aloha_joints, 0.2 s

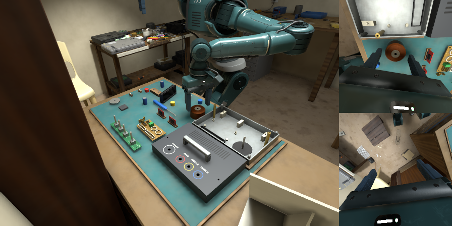R joints 140 52 -110 114 -55 97 -121, 357 -215 307, 0 0 -100, 0 100 0, 110. L joints 107 109 -111 122 -98 88 114, 270 473 62, 1 0 -100, 99 16 1, 72. Torso joints 358. Base. Camera 501 1058 477, -16 -80 -58, -97 24 -6
[1.865, 1.898, -1.946, 2.133, -1.707, 1.532, 1.990, 0.66, 2.437, 0.899, -1.917, 1.981, -0.957, 1.695, -2.115, 1.00, 0.358, 0.000, 0.000, 0.000]

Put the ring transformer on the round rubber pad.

[1.838, 1.886, -1.985, 2.126, -1.731, 1.473, 1.999, 0.66, 2.437, 0.899, -1.916, 1.981, -0.957, 1.695, -2.115, 1.00, 0.358, 0.000, 0.000, 0.000]
